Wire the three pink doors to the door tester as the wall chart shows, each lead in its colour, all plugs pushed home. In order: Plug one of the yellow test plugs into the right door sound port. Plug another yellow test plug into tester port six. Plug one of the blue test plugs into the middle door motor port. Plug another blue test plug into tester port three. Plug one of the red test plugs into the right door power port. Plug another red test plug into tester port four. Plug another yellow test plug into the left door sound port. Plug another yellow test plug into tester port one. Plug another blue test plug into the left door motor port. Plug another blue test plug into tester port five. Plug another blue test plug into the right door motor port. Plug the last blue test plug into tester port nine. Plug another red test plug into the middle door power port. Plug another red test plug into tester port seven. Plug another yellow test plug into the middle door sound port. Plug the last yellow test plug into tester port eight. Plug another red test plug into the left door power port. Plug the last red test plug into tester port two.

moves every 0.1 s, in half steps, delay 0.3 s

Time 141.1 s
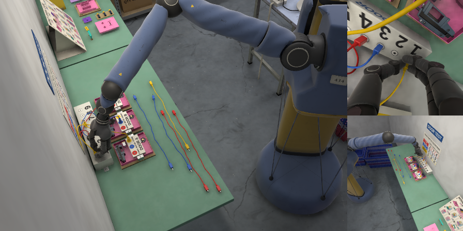C551 R384821461466591475576511436000t500490673i515502670m485515677e484691551

R502520502
R502524500
R502524500
R500518500
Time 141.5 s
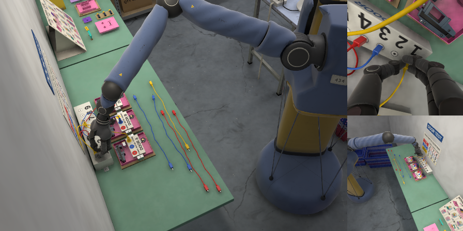C551 R384822461466591475576511436000t500491673i515501670m485515676e483691551

hold
hold
R500504500t500506498i500497499m500490497
R502494502500500500500t500501500i500499500m500499500
R508478504t500499500i500502500m500501500
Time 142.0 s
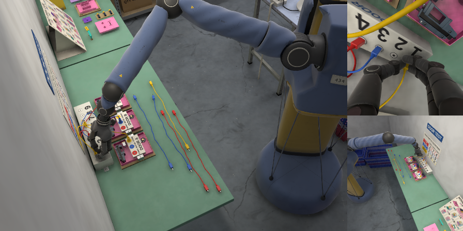C551 R384823461466591475576511436000t500491672i515501670m485516676e483692551

R515458509t500497500i500503500m500502500
R529424514
R547402517498502498500e533440522
R561408512495512482500t500495501i500508504
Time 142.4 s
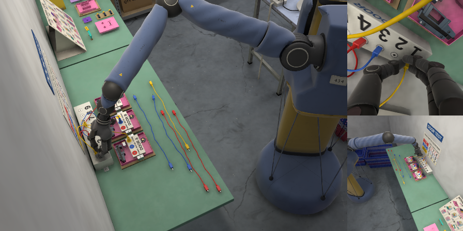C551 R384820461466591475576511436000t500489673i515503670m485519677e485689553

R572432504490524465500t500493503i500511506m500501501
R572458496487530455500t500493503i500512506
R574476494485532451500t500495502i500509504m500501501
R577486491485534449500t500497501i500506502
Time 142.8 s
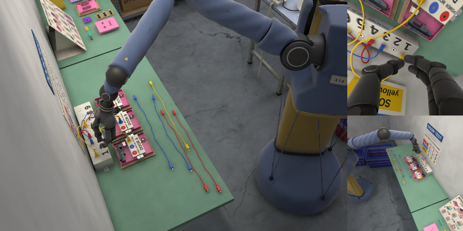C551 R397802464474593474571500429008t500484674i515510673m485519677e492677559

R581492491485534449500m500501500
R581498491485532449500t500498501i500502501
R581504491485532449500e488554533
R579510489485532451500t500499500e494538530
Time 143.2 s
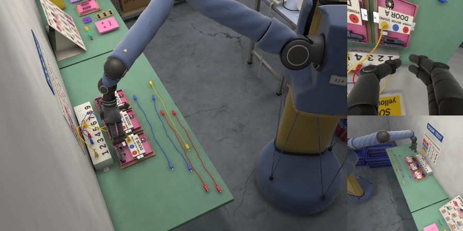C551 R413799462500594466546470416018t500479676i515519677m485520678e492682567

R579514489485534451500e502522526
R579518489483534449500e504520528
R579522491483532449500e504530534
R577526491483532451500e504540540
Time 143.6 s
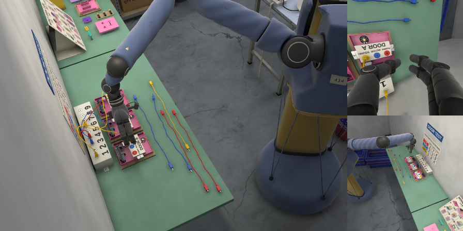C551 R428800459520587455515452413020t500478677i515520678m485521678e492688573

R577532491483534451500e503548542
R575534492483534451500e502552540
R573538492483534451500e500558538
R569546490483534451500e494562528
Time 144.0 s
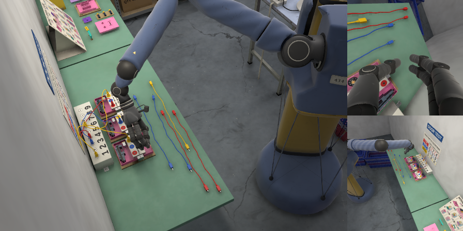C551 R447806456536569437470445422020t500478676i515520678m485521678e495694584

R565556490483532453500e487564513
R557574489486524465500e478568499
R547586489491514479500
R529576490
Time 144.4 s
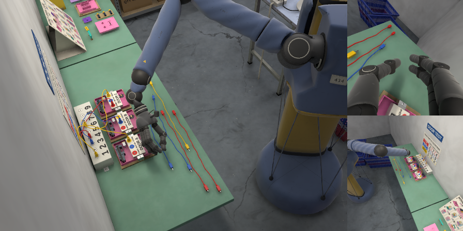C551 R461816454540548421435454439020t500478676i515520678m485521678e495704590

R514554495
R506526500
hold
hold
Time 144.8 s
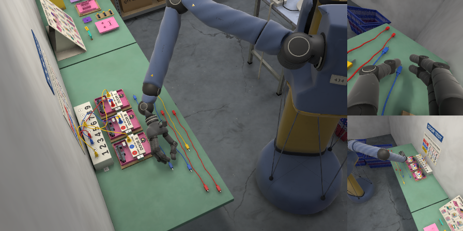C551 R467831452539541417427458445020t500478676i515520678m485521678e491714587

hold
R500508498500502500500t500502500i500498500m500497500
R500516498t500504499i500497499m500497499
R502518498t500502500i500498500m500498500
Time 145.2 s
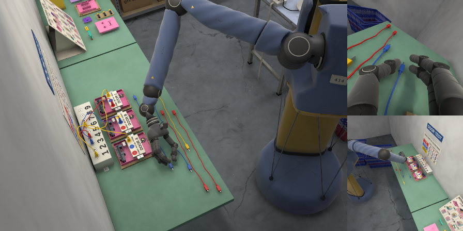C551 R468832452539541417428458445020t500478676i515520678m485521678e490714587

R502516500t500504499i500497499m500497499
R502512500t500500501i500500501m500500501
R502508500t500503499i500498499m500498499
R502506500t500499501i500501501m500501501
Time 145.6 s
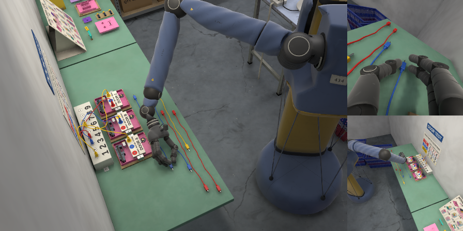C551 R468836451538541417427458446014t500481676i515518678m485518677e489716585

R502506500
Rt500497501
hold
Rt500495502
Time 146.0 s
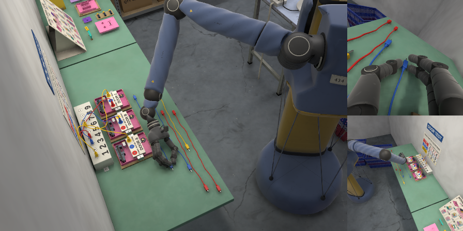C551 R468838451538540417427458446012t500483676i515518678m485518678e488717584

hold
Rt500499501i500508500m500490498
Rm500485494
Rt500518493m500485494
Rt500520491m500485493
Rm500485493
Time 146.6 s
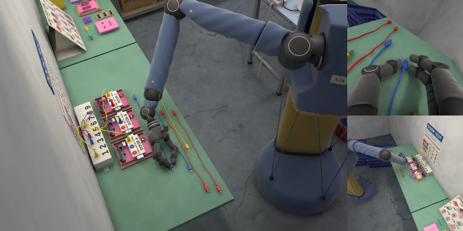C551 R468838452538540417427458446012t500483676i515523678m485512677e488718584

Rt500515492
Rt500513493m500482492
hold
hold
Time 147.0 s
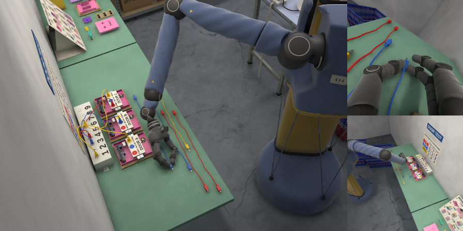C551 R468838452538540417427458446009t500489674i515526678m485514677e488718584

hold
R504480496
R512456493500500502500
R533438480503492512500
R556434467509484523500
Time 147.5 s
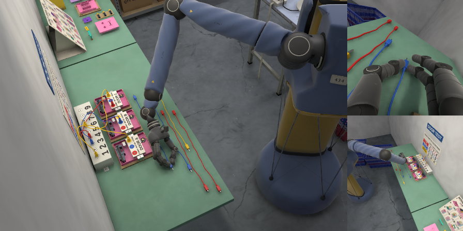C551 R468837451538541417427458446009t500489674i515526678m485514677e489717585

R571444456512476531500
R577456453514472537500
R581464451514470539500
R583468449514470541500
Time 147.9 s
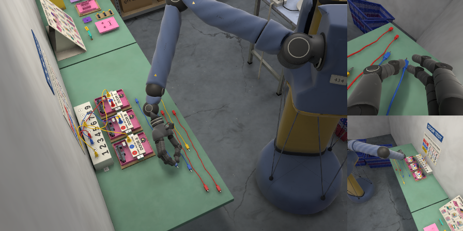C551 R478825445539550423440451437009t500489674i515526678m485514677e492704585

R583470451516470541500
R577470457516470541500
R539464480516470541500
R494458508516470541500
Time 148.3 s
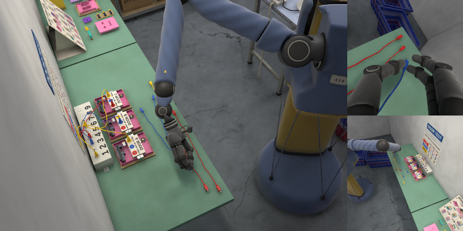C551 R495819435536569438471444422009t500489674i515526678m485514677e491693576

R456464531516470541500
R435474546514470541500
R425480552514470539500
R423484551516472539500
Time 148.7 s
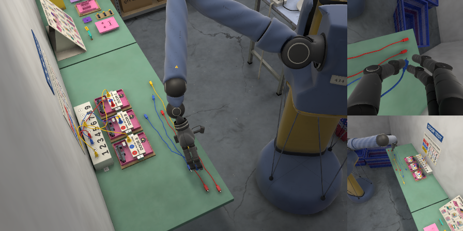C551 R496813435524585453507450414009t500489674i515526678m485514677e493682570

R423486549516472541500
R423488549515472543500
R423490551515472543500
R423490553514472541500e524454473
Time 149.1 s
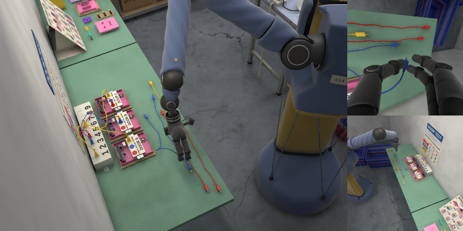C551 R479810446507594466539466414009t500489674i515526678m485514677e499669566

R423492553514472541500
R421494553514472541500
R417498553514474541500
R413500555512476537500
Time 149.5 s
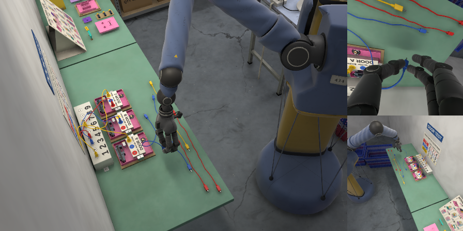C551 R461809457484595475563490423009t500489674i515526678m485514677e505659561

R404504556508484527500
R400512558505492514500e488516501
R409530549e474532498
R424544535e464546496
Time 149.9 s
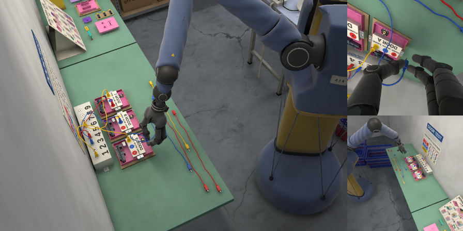C551 R441809468465591478575513436009t500489674i515526678m485514677e506656560

R451548519e462546492
R478540507e469538490
R496522500e480524493
hold
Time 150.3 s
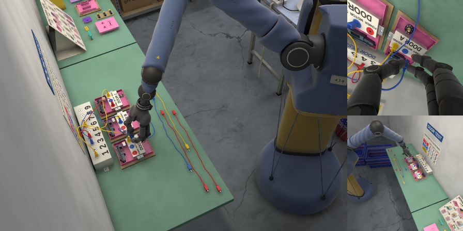C551 R425818475464591479576515437008t500489674i515526678m485514677e501662559

hold
hold
R502498502i500496500
Ri500485495
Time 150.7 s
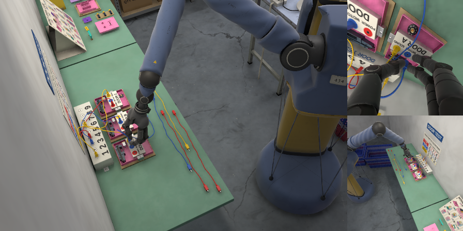C551 R424821475463591479576516437008t500489674i515526678m485514677e500664559

Ri500485495
Ri500485495
Ri500486494
Ri500487494
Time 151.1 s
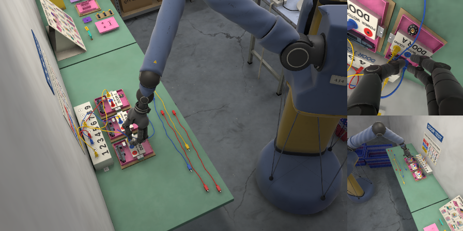C551 R424821475463591479576516437003t500489674i515515675m485514677e500664559

Ri500488495
hold
hold
R506502504496500500500
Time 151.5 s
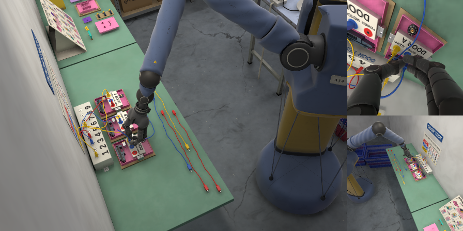C551 R424821475463591479576516437000t500489674i515502670m485514677e500664559

R508508506492500500500
R506508504
R502506502
R500504500
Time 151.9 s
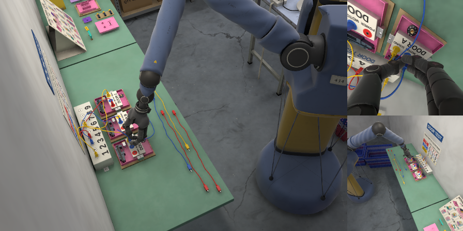C551 R424822476464590476576514436000t500489674i515500670m485514677e500665560

R500504500
R500504500
R500504500
R500504500
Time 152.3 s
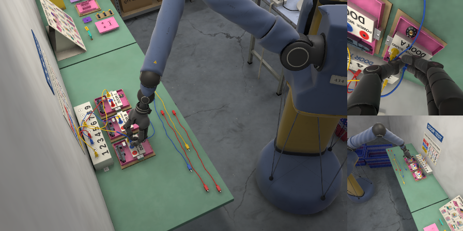C551 R424824476464590476576513436000t500489674i515500670m485514677e499666561

R500506500
hold
R502502502
hold
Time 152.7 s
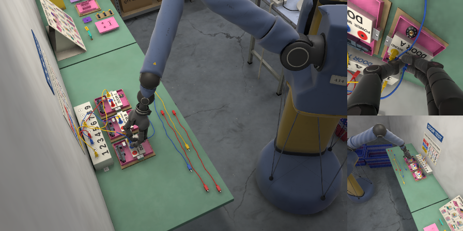C551 R424826475464590476576513436000t500489674i515500670m485514677e498668560

hold
R502504500
R502508500
R500510502
R500510500
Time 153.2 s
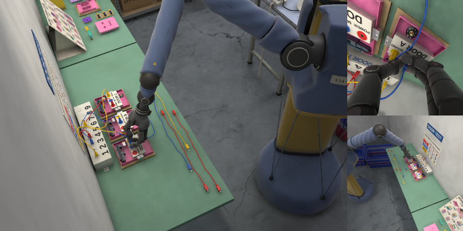C551 R424826475463590476576513436000t500489674i515500670m485514677e498668560

R502512500500500500500
R502514502
R502516502
R502518500
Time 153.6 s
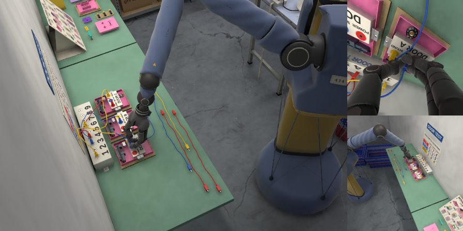C551 R423827475463590475576513436000t500489673i515500670m485514676e497669560

R502520500
R500520502
R500516502
hold
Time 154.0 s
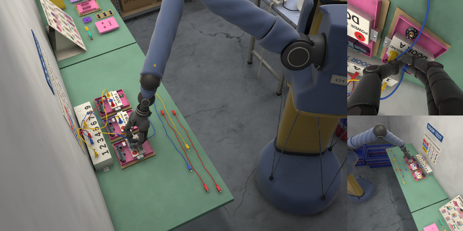C551 R424829475463590475576514436000t500489673i515500670m485514676e496670560

hold
R502504498500500500500t500486504i500520508m500508502
R506492498t500484505m500509503
R510478501t500483505m500510503
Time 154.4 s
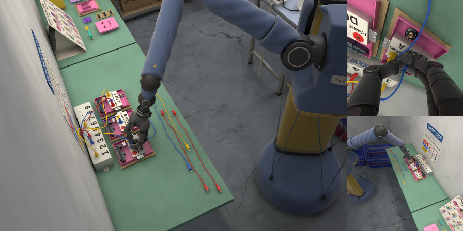C551 R424829475463589475576514436000t500489673i515500670m485514676e496670560

R513462509t500486504i500514505m500505501
R521436517502498500500t500490503m500500499
R527414526508492498500i500502501m500498500
R527418526522482495500t500497501m500498500
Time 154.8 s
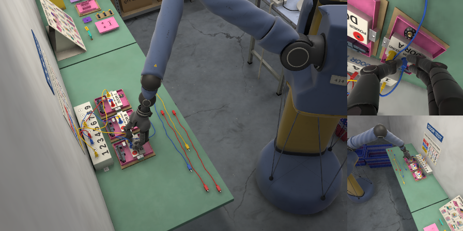C551 R425827475463589475576514436020t500477677i515518677m485522679e499667561

R519434523537472492500t500503499i500499500e524438433
R513450523545466491500t500507498e516442407
R510458529547464489500t500507498e514450397
R510464535547466489500
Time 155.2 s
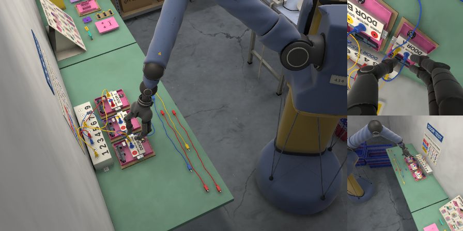C551 R430811480466592482581519445029t500470679i515521678m485521678e508653557

R512470541547466491500e501480410
R511478543547464491500t500501500e488500433
R513488547547464489500e475518446
R511496547547466489500e476516428
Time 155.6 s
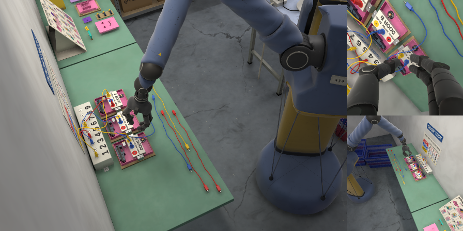C551 R432803487474596506593527476022t500477677i515521678m485521678e512642538

R511502547547466491500e475520422
R511508545549466493500e471530424
R511514545549466491500e471532410
R511518543547466491500
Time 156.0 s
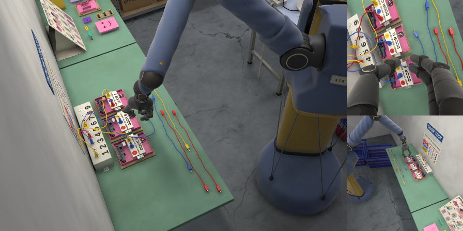C551 R434801497476592531597522510021t500477677i515521678m485521678e510644526

R512520541547464491500
R510526541547464493500e468552406
R508530537545466493500
R508534533543468493500
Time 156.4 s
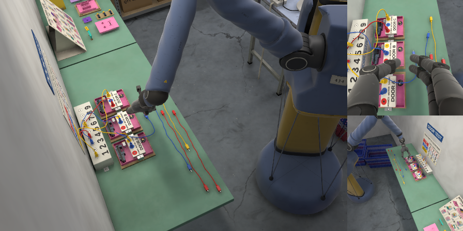C551 R435804506471581551592510537021t500478677i515521678m485521678e507647512

R508534531543468493500
R507534524539470492500
R505534520534472494500
R503540518532474494500
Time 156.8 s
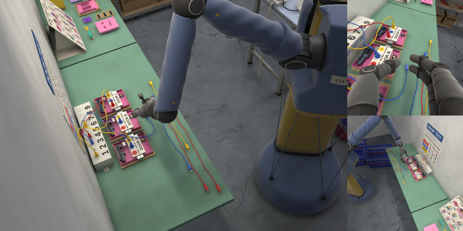C551 R436812515459561568578485561021t500478677i515521678m485521678e501660487

R501554518528478496500
R499566516520484497500e469602444
R499560512510492499500
R502542506
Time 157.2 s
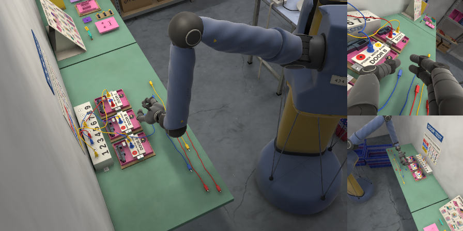C551 R436820519447545572563464569021t500478677i515521678m485521678e496677471

R502520502
R502504502
hold
hold
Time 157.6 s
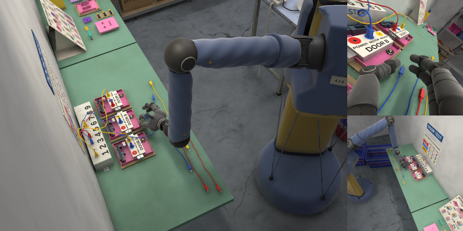C551 R436832521444540572559458569021t500478677i515521678m485521678e492689466

R508508504500496500500t500501500i500499500m500499500
R512516507500494500500t500504499i500497499m500497499
R510520507500496500500t500503500i500497500m500497500
R504516502500498500500t500504499i500497499m500496499
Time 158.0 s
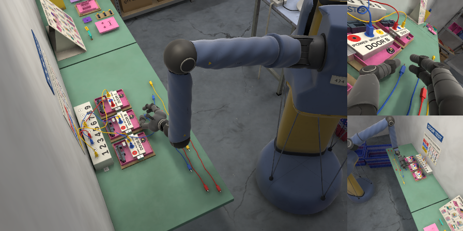C551 R436832521444541572559459569021t500478677i515521678m485521678e492689466

R502514502t500501500i500499500m500499500
R502510500t500499500
R502508502t500499500
R504504502
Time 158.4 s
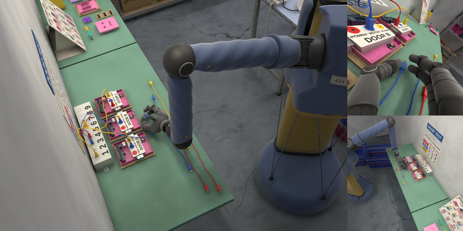C551 R437837522442540571557458571014t500481676i515518678m485517678e491694465

R504502502
hold
Rt500498501
hold
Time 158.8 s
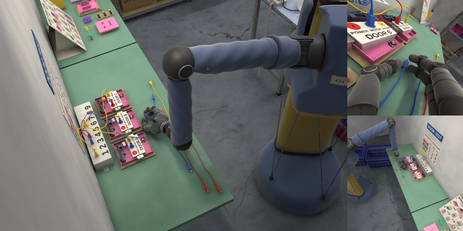C551 R437839521442540571557458571014t500482676i515518678m485517678e490695465

Ri500509500m500489497
Rm500485494
Rt500517494i500507500m500485493
Rt500520492m500486493
Rt500519492m500486493
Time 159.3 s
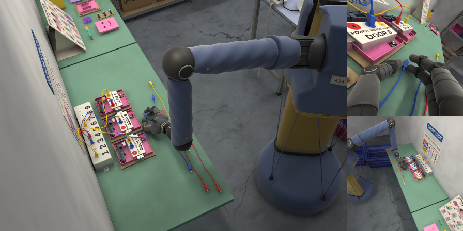C551 R437839521441540570557459571013t500482676i515524678m485511676e490695465

hold
Rt500513494
hold
hold
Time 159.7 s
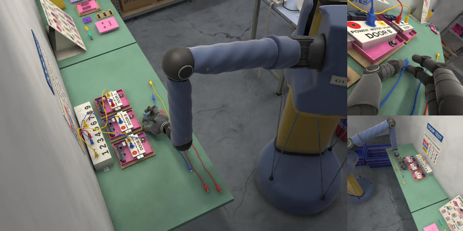C551 R437839521442540570557458571009t500488675i515526678m485513676e490695465

hold
R500478502498500500500
R498458500496502502500e512460507
R492448498486510503500e521440509
R486446497478518505500e518430533
R482446497474522506500
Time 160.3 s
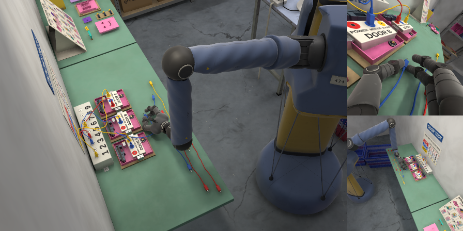C551 R437837522442541570557459571009t500488675i515526678m485513676e492690466

R480450497472524506500
R476452497469524508500
R474454494467526508500
R472452494467526508500
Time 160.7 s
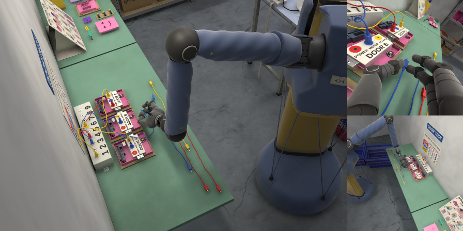C551 R434826521449551570567473569009t500488675i515526678m485513676e496673477

R468452494465528510500
R464452494461530510500
R458452493459532510500
R454454491457534509500
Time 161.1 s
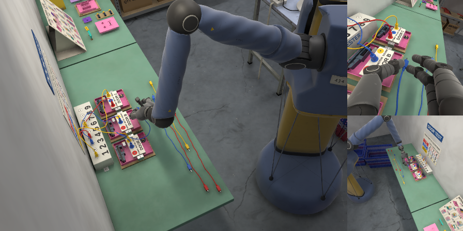C551 R427817519459564565581493559009t500488675i515526678m485513676e499660495

R455458489457534509500
R453460489457534511500
R451462489457534511500
R449466487455532511500e498510592
